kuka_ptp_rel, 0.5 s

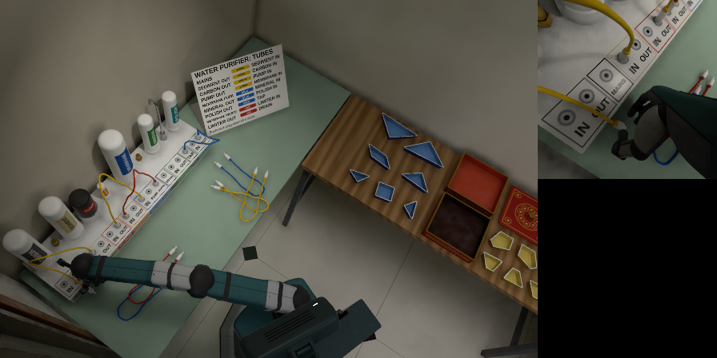R joints -50 62 35 82 119, 501 555 46, -20 57 -79, 29 -74 -61, 17, tips 17 24 107, 17 69 108, 6 43 74. Torso joints 480. Base. Camera -12 351 1580, 32 -33 -89, -56 -82 11

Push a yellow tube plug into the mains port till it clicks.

PTP_REL {A1 -0.61, A2 3.54, A3 -4.08, A4 0.33, A5 0.36}
